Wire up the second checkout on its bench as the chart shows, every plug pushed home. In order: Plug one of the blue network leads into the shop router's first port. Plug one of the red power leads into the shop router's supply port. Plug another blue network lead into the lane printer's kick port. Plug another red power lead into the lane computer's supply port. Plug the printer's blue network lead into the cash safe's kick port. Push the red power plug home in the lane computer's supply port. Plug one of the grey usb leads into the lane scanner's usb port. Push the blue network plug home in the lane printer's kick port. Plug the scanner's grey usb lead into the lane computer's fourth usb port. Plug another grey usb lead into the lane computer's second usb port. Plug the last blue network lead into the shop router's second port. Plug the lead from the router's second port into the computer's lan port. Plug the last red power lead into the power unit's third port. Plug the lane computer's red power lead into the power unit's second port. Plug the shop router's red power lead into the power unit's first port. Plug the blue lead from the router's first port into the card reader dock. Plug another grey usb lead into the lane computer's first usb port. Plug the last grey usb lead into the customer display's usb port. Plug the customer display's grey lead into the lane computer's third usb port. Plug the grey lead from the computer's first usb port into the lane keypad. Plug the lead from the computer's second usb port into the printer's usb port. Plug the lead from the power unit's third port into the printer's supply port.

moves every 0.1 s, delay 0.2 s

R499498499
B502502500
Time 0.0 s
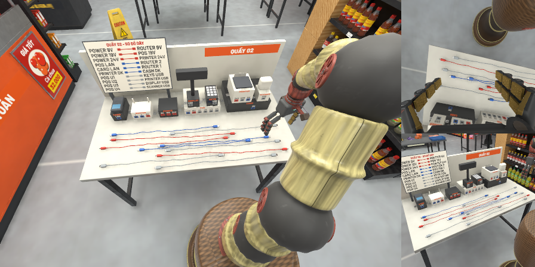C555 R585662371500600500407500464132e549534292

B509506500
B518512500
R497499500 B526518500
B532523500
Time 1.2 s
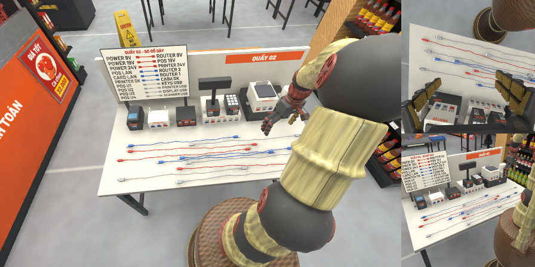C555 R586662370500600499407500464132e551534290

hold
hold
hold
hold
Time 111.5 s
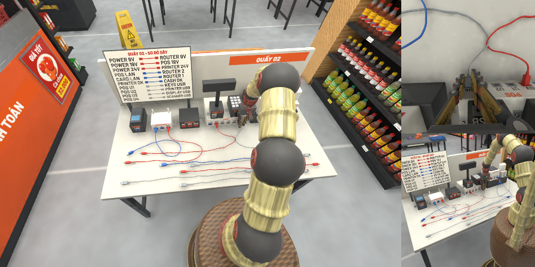C555 R562720423499600505401500490017e549577345

R500497498
hold
R500497498501500500500
hold
hold
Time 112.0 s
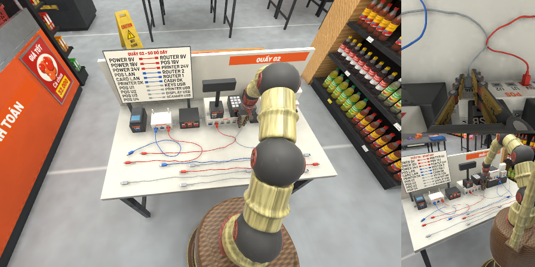C555 R562720423499600505400500491022e549577345

hold
R500499499
hold
hold
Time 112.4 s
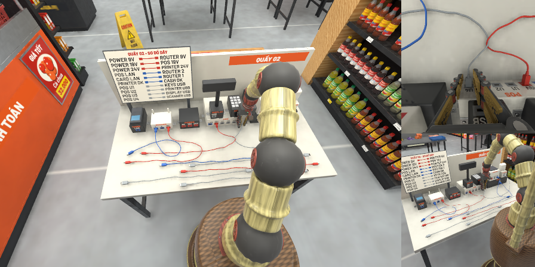C555 R562720423499600506400500490027e549577345

hold
R499493494
R499487487500499500523
R496479477500497500500
R490476469500493500500
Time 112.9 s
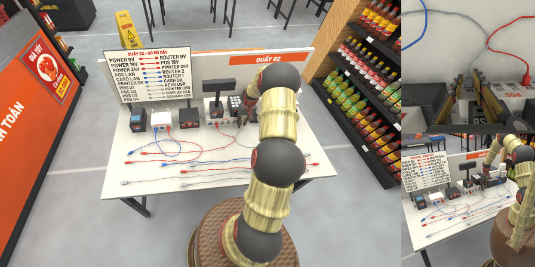C555 R562719422499600506400500490027e549576344

R477481464500485500500
R465489461499477499500
R457495462499473499500
R455499463499473500500
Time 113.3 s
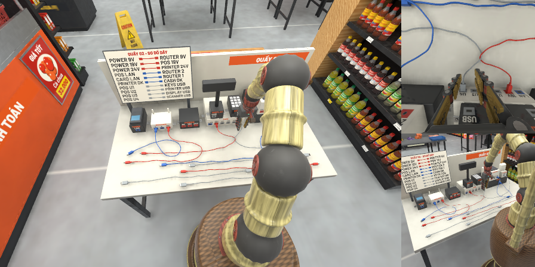C555 R557711411498600506402500478040e546565335

R455500463499473501500
R455500462499473501500
R454500462500473500500
R454500463500473500500
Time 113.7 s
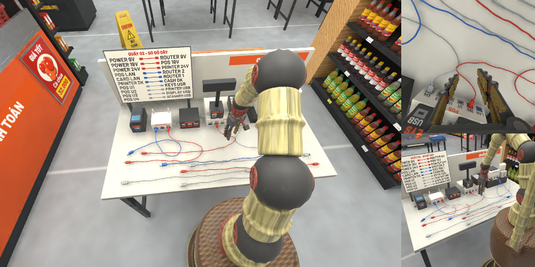C555 R539711395497600505419501442050e537558327

R454500463499473501500
R454500463499473501500
R455500463499473501500
R455500463499473501500
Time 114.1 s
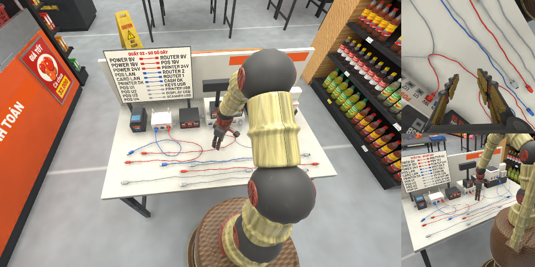C555 R519711380496600503448501415050e528554320

R457500465499474501500
R460501468500476501500
R467503473500479501500
R474506479499484501500
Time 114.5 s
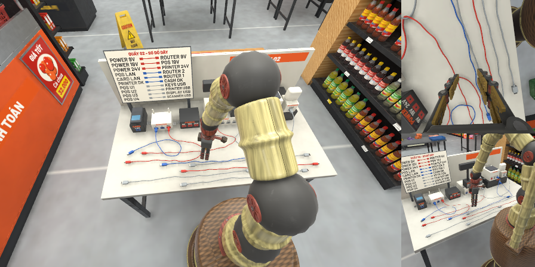C555 R500712365496600501486501401050e518552314

R484509487499491501500
R493510494
R499506497
hold
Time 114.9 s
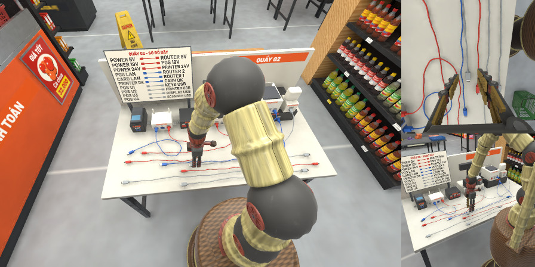C555 R489715356496600500510501400050e511553311

hold
hold
hold
R502499501
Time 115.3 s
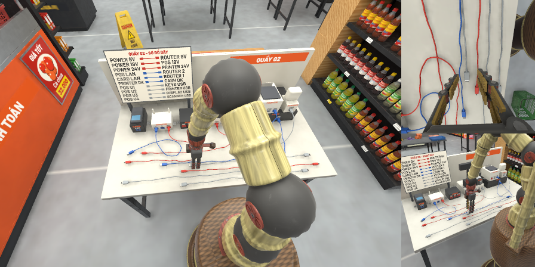C555 R488717355495600500510500400050e510554312

hold
R502499500
hold
hold
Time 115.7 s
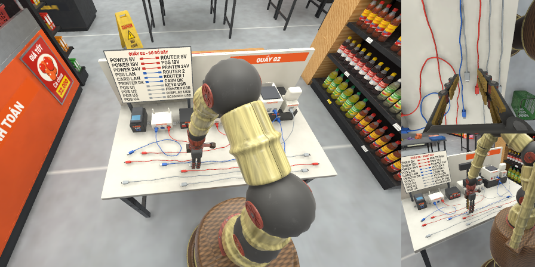C555 R488717355495600500510500400050e511554312

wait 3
R501504501500500500481
R501509502
R501514502
R501515501
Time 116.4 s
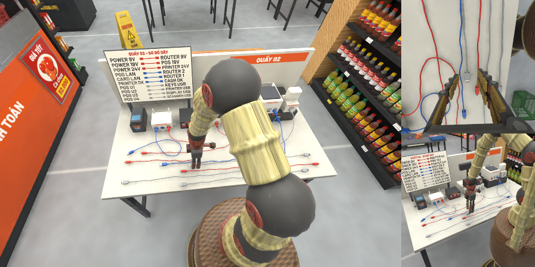C555 R488718356495600500510500400050e510555313

R502513499
R502508499
R501503500
hold
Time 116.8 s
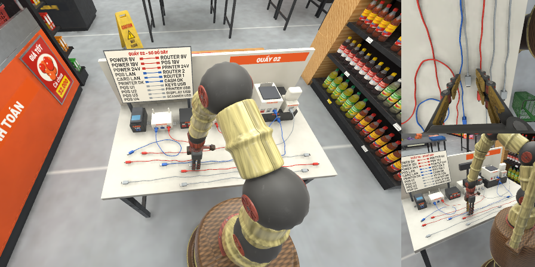C555 R488724356495600499510500400038e509559317

R501499499500499500500
R501499499500499500469
hold
hold
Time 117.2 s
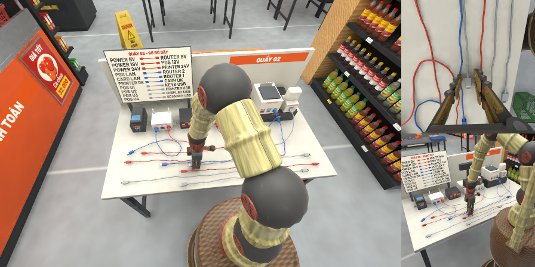C555 R488725356495600500510500401031e508560318

hold
hold
hold
hold
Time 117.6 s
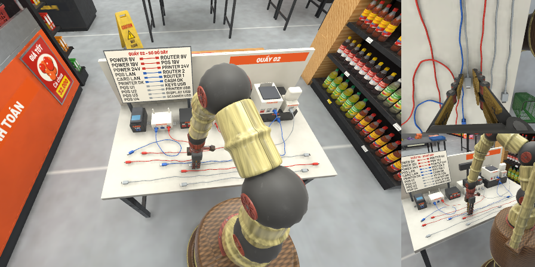C555 R488725356495600500510500401021e508560318

hold
hold
hold
R501491500
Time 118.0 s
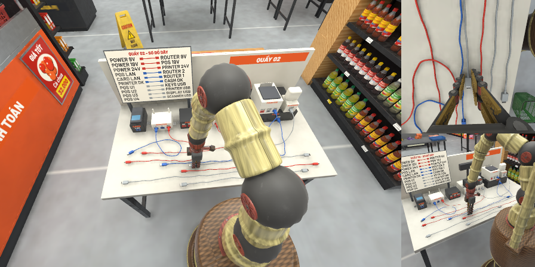C555 R488726356495600500510500401017e508560318

R502482500500501501500
R504471504500506501500
R507465509500513500500
R514467522500520500500
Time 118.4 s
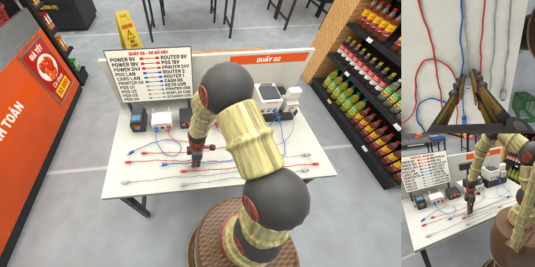C555 R489722356495600500510500400017e510558316

R521473534500525500500
R528479541499528500500
R531483541499528499500
R535488539500528499500
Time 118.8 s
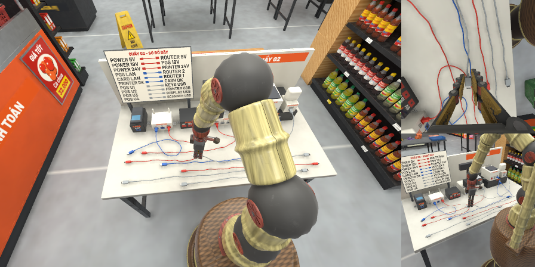C555 R494709365494600502483501402017e516551313

R538492536501528499500
R540495534501528500500
R541497534501528499500
R541499534501529499500
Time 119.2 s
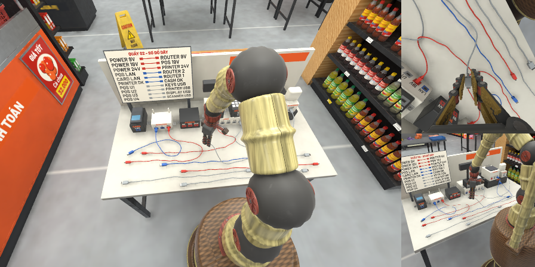C555 R508704382495600503444499417017e523551317

R541502532500528499500
R542506530501528499500
R542510528501528499500
R536516525501526500500
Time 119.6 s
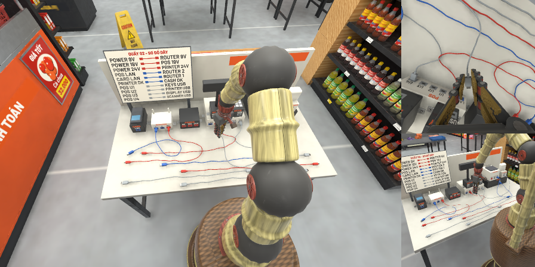C555 R526704396497600504415499448017e531555325

R529520523501523500500
R518521521501515499500
R509519518501507499500
R502514513
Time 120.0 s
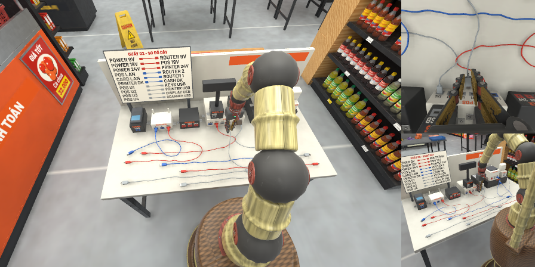C555 R541711408498600505401499484017e538564334

R499509508
R499503503
hold
hold
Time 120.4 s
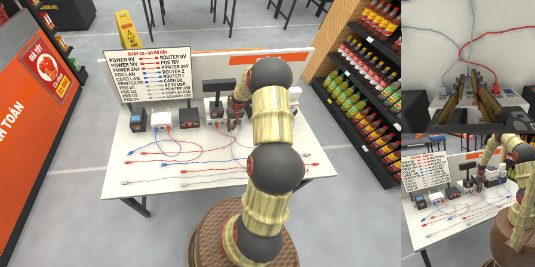C555 R544718414499600505400500491017e539570340

hold
hold
hold
R498498499
hold
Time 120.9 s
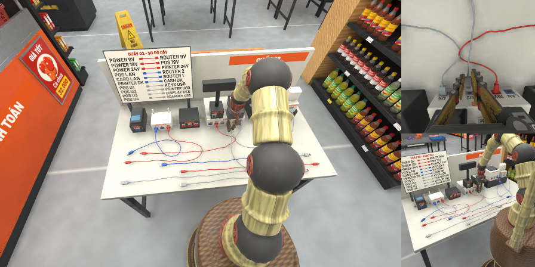C555 R544718414499600505400500490017e539571340

R498498498
hold
hold
R500498499
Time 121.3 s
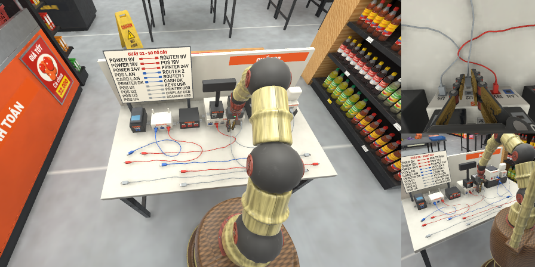C555 R543718414499600505400500490017e539571340

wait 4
R498500505
R497502511
R498501511
R499500507
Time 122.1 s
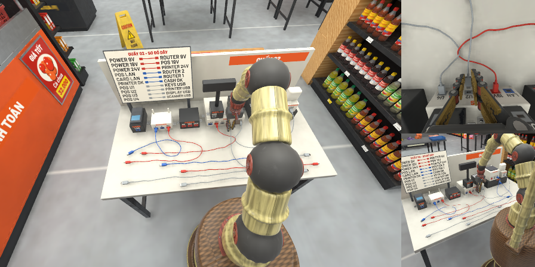C555 R543719416499600505400500490017e539571341

R499497504
R499497504
R499497506
R499497508
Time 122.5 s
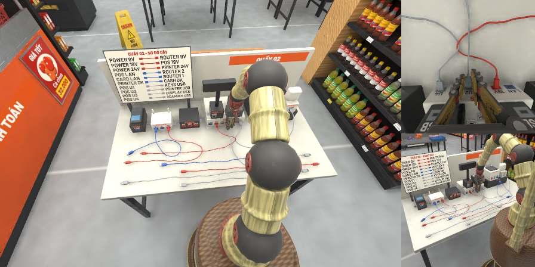C555 R542720419499600505400500490017e538574343

R498497509
R498497511
R498497511
hold
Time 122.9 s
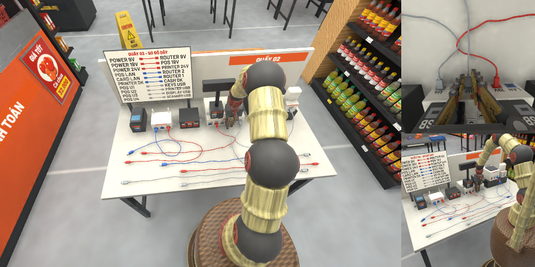C555 R542719421499600503400500490017e538575345

R499497504
R500497500
R500497498
R500497497
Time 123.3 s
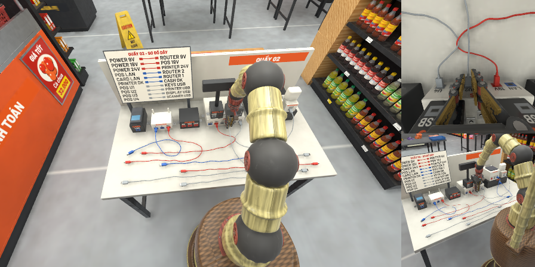C555 R542719422499600504401500490017e538576346

hold
hold
R499497498500500500510
hold
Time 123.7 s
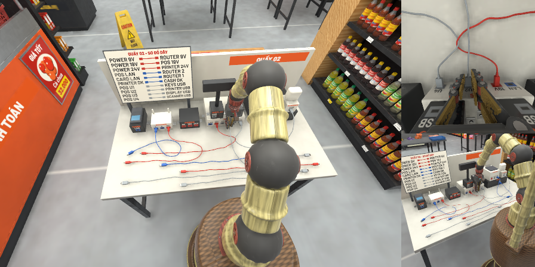C555 R542720421499600505400500490017e538575343

hold
hold
R500498499
R500499500
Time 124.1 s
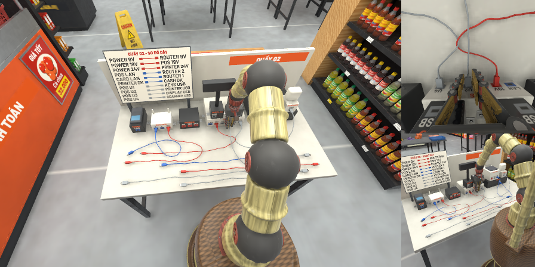C555 R542719421499600505400500490024e538575344

hold
Re499497508
hold
hold
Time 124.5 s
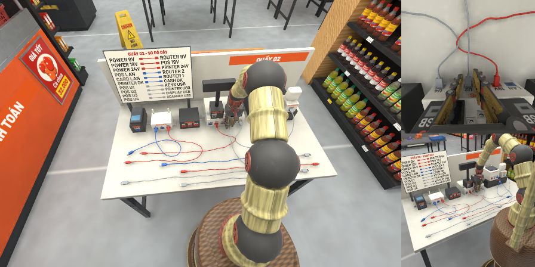C555 R542719421499600505400500490027e538575344

hold
R500493494
R500487487500500500523
R496480478500498500500
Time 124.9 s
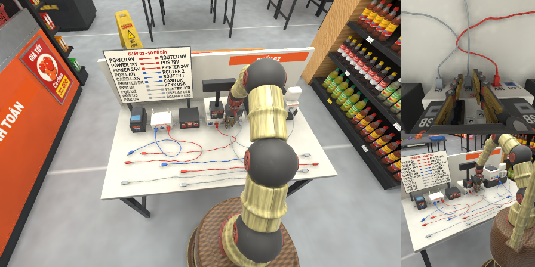C555 R542719421499600505400500490027e538574344

R489477470500494500500
R473481466500487499500
R458489465499480499500
R450496466498476500500
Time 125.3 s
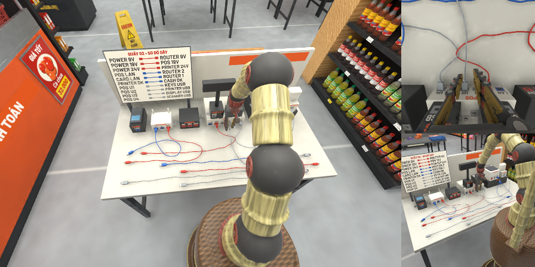C555 R539712411499600506401500484031e537566337

R448499468498475500500
R447500470499476500500
R447500469499476500500
R447500468499476500500
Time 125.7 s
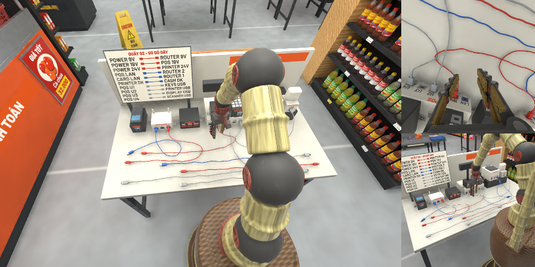C555 R518710398499600504413501451050e528559330

R447500469499476500500
R447500469499475500500
R447501469499475500500
R447501469499476500500
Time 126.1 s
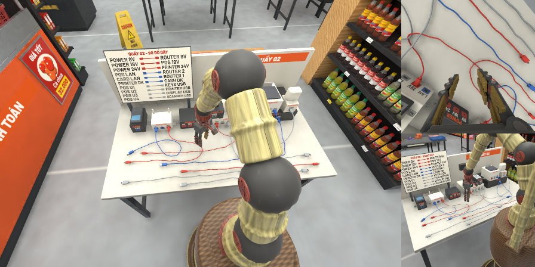C555 R495711385499600503436501423050e516557324

R448500469499476500500
R448500470499476500500
R448500470499476501500
R450500471499477501500
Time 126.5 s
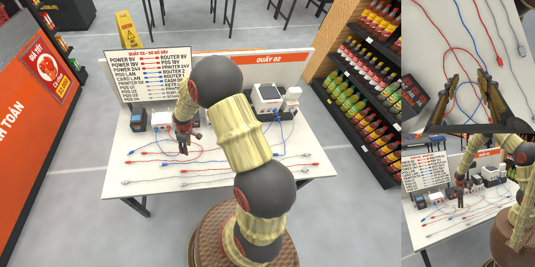C555 R473711372500600502467502406050e504556318

R454501473499478500500
R462504478499482500500
R471507483499486501500
R483509489499492501500
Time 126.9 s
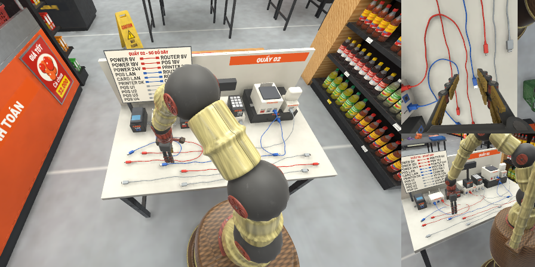C555 R452712361501600501500501400050e492557313

R492509495
R498505498
R500500499500500501500
hold
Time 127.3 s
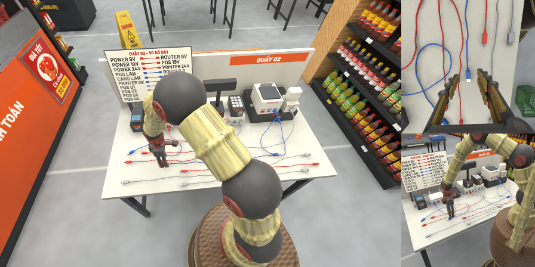C555 R446716357501600500510500400050e486561312

hold
hold
R501499500
R502499500
R503499501
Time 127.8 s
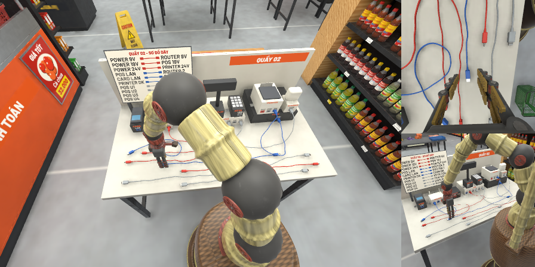C555 R445717357500600500510500400050e486561312

hold
hold
hold
hold
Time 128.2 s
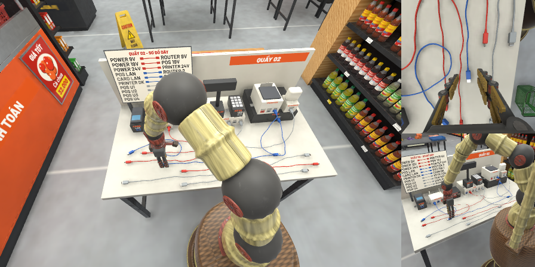C555 R446717357500600500510500400050e486561312

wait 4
R501498499
hold
hold
R504503499500499500478
R505508499500498500500
R505514499500498500500
R504515500
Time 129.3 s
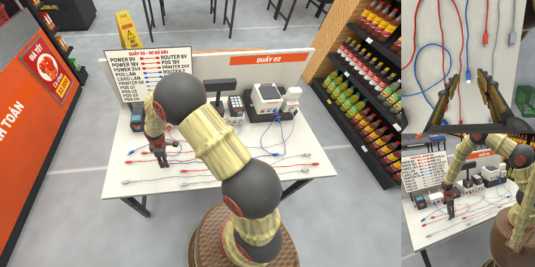C555 R446718357500600500511500401050e486561313

R503513499
R502509499
R502504499
hold
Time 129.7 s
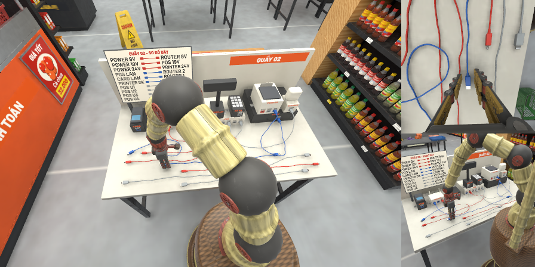C555 R447724357500600500512500401028e484565315

hold
R501498500500499500472
hold
hold
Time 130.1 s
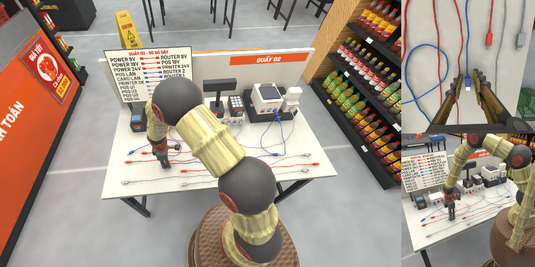C555 R448725357500600500512500401028e484566316

R501498499
hold
hold
hold
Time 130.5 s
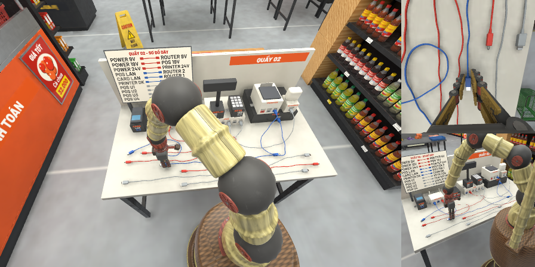C555 R448725357500600500513500401015e484566316

hold
hold
hold
hold
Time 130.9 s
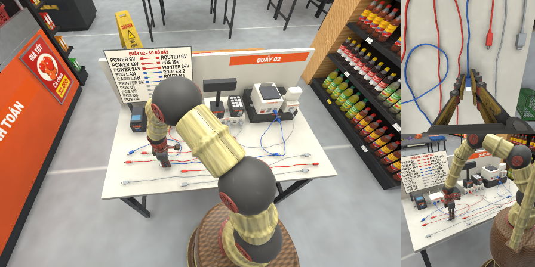C555 R448725357500600500513500401014e484566316

hold
R501490499
R501482500500501501500
R500473501500507501500
R498471503500513500500
R490476512500520500500
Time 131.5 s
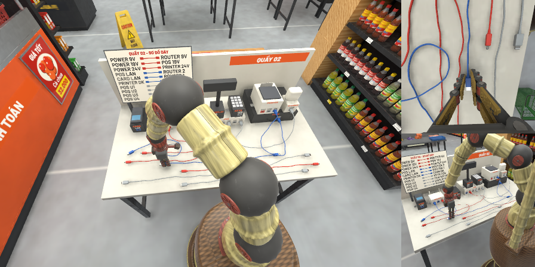C555 R448722357500600500512500401014e485564314

R483484522500526500500
R480491527499528500500
R479494528500528500500
R480495527501529500500
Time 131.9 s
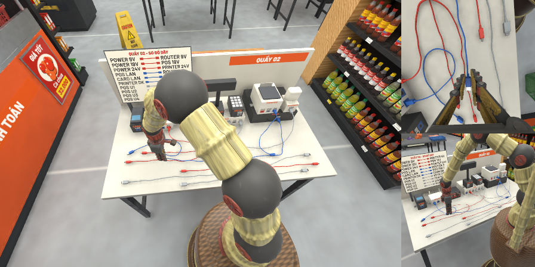C555 R443712362500600500484500401014e486560314

R480494526501529501500
R481494526501528501500
R482494528500528501500
R485495530500528501500
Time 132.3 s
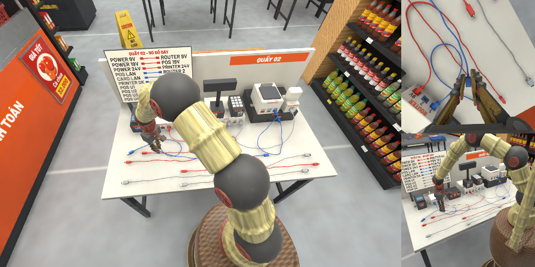C555 R434711374501600500444500417014e482566318

R490496532501528501500
R503498529501528500500
R516501525501528500500
R522505521500526501500
